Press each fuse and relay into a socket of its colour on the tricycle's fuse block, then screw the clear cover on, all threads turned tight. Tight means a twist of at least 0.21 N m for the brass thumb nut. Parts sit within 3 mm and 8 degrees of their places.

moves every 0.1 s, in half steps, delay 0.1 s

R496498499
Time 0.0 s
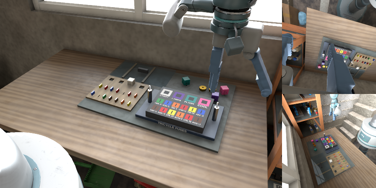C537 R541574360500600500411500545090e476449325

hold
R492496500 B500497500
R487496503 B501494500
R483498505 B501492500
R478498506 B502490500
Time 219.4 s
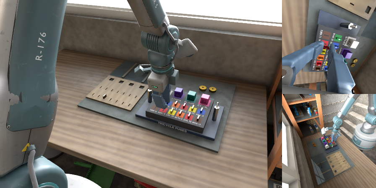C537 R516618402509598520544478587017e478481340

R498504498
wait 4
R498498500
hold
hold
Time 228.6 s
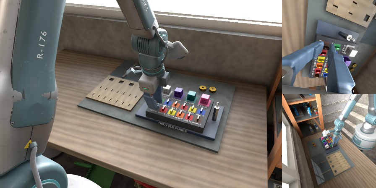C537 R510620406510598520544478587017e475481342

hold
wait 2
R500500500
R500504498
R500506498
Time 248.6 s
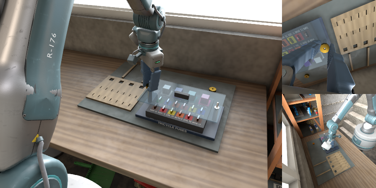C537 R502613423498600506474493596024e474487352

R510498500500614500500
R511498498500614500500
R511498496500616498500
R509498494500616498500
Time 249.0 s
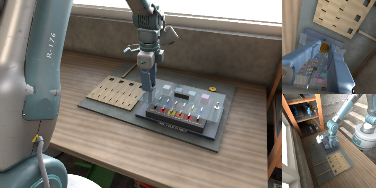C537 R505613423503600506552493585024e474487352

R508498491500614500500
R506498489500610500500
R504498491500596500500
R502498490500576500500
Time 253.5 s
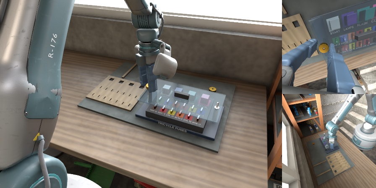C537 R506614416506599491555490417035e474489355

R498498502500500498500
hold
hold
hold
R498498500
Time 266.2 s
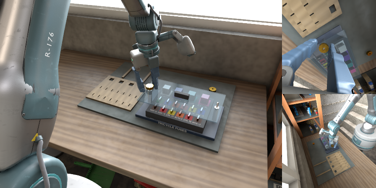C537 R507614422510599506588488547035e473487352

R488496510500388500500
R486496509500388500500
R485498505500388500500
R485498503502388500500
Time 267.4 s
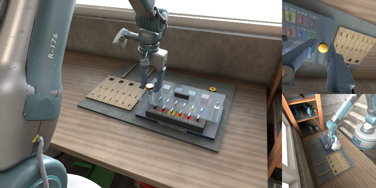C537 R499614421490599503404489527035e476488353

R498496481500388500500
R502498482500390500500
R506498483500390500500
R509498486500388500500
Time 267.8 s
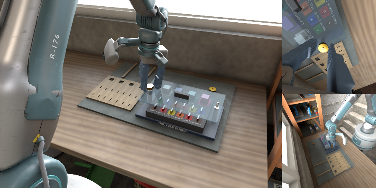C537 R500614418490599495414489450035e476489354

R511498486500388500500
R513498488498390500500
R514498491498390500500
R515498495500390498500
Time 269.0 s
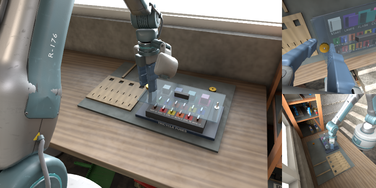C537 R505614416507599491555489417033e474489355

hold
hold
R500498498
R498498498500514500500
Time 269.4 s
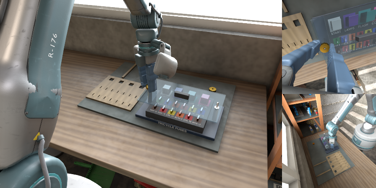C537 R505614417506599491555489417025e474489355

R495498495500540500500
R493498494500570500500
R489498496500592500500
R486498497500606500500
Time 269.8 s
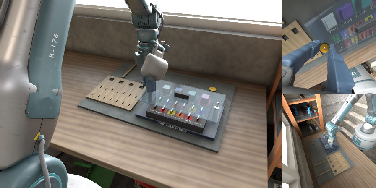C537 R504614416502599489514489402025e475489355

R486498499500610500500
R487498501500612500500
R487498503500612500500
R489498506500612500500
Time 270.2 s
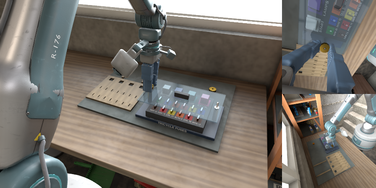C537 R501614417493599491440489421025e476490355

R491498506500610500500
R492498509500610500500
R494498509500610500500
R496498509500612500500
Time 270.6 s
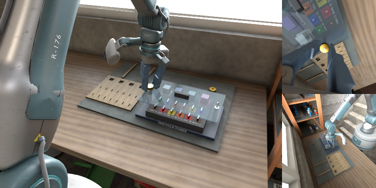C537 R500614419489599499402489487025e477489354

R500498510500612500500
R502498511500612500500
R504498509500612500500
R507498508500612500500
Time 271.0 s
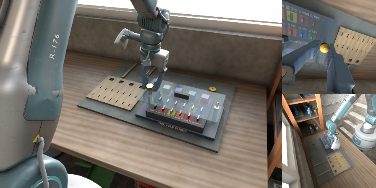C537 R501614422491599507422489561025e476487352

R507498506500610500500
R509498504500610500500
R510498502500612500500
R510498500500612500500
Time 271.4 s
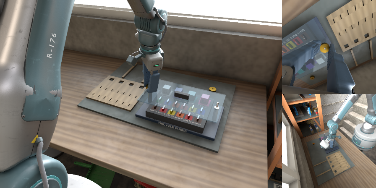C537 R503614423499599512489488599025e475486351

R511498496500610500500
R509498494500610500500
R510498492500612500500
R508498489500612500500
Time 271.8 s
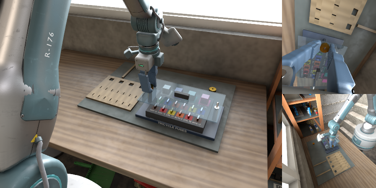C537 R506614422507599509562488577025e474486351

R506498489498612500500
R504498489498602500500
R502498490500584500500
R499498494500558500500
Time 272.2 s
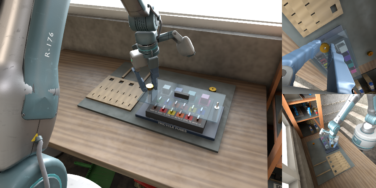C537 R507614420511599502598489518025e473487353

R499498496500528500500
hold
R500498500
hold
R500498500500500498510
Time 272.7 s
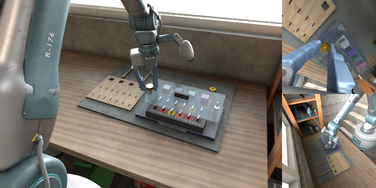C537 R507614420511599501599489505025e473487353

hold
hold
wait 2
R502496498
R502496500500486500500
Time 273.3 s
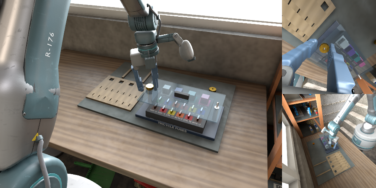C537 R507614420512599501599488505035e473487353

R502496502500460500500
R498498508500430500500
R494498511500408500500
R491498512500394500500
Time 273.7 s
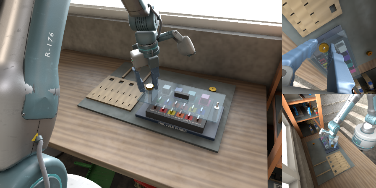C537 R507614422510599505588488547035e473487352

R488498510500390500500
R486498507502388502500
R485498505502388502500
R485496503502388500500
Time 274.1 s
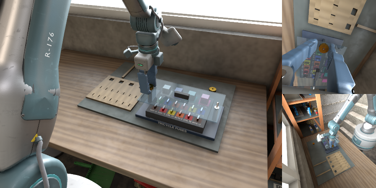C537 R504614424503599511528489595035e474486352

R484496499500388500500
R483496494500388500500
R485498493500388500500
R486498489502388502500
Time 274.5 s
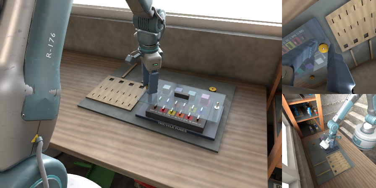C537 R501614423495599510452489587035e475487352

R488498487500390502500
R491498486500390500500
R491498486500388500500
R493498482500388502500
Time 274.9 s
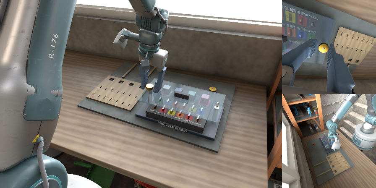C537 R499614421490599504404489527035e476488353

R498498481500388500500
R504498482500388500500
R506496483500388500500
R507498485500390500500
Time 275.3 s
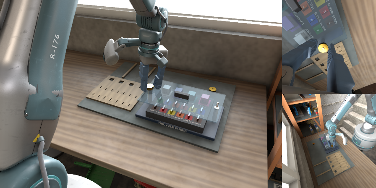C537 R500614417490599495414489450035e476489354

R509498486498390500500
R513498488498390500500
R514498491500388500500
R515498495500388500500
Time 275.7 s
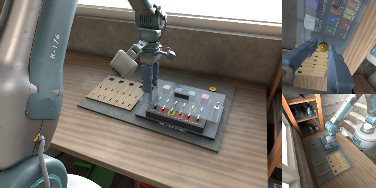C537 R502614415497599490475489404035e475489355

R515496499500390498500
R514498501500400498500
R512498502500416498500
R508498502500442500500
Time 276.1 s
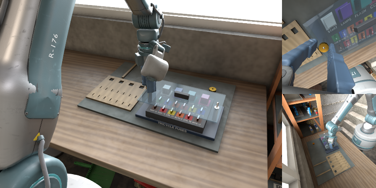C537 R505614416505599491544489411035e474489355

R502498502500472500500
R498498502500494498465
hold
R498498500500502500500
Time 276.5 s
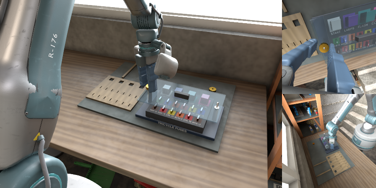C537 R505614416507599491555489417035e474489355

hold
hold
hold
R496498497502514500500
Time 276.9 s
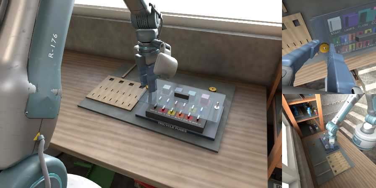C537 R505614416506599491555489417026e474489355

R495498497502540500500
R491498496500570500500
R487498495500592500500
R486498497500606500500
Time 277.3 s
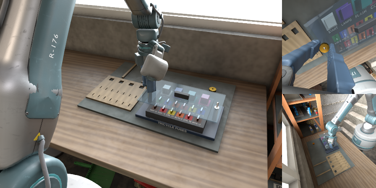C537 R504614416502599489514489402026e474489355

R486498499500610500500
R485498503500612500500
R487498505500612500500
R489498506502610500500
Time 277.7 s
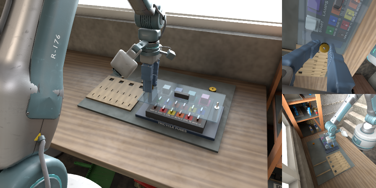C537 R501614417494599491439489421026e476490355

R490498508502610500500
R492498509500612502500
R496498511500612502500
R498498510500610500500
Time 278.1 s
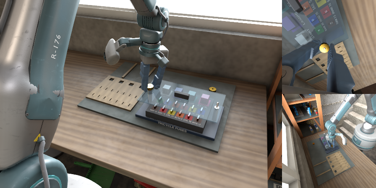C537 R500614419489599499401489488026e476489354

R500498510502610500500
R502498511502612500500
R504498509500612500500
R507498508500612500500
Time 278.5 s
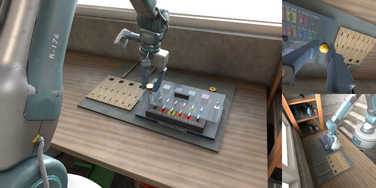C537 R501614422492599507422489562026e476488352

R507498506502612500500
R510498502502612500500
R510498500500610500500
R511498498500610500500
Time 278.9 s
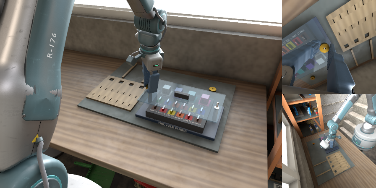C537 R503614423499599511489489599026e475487351

R511498496500612500500
R510498492500612500500
R508498489500612498500
R506498491500596498500
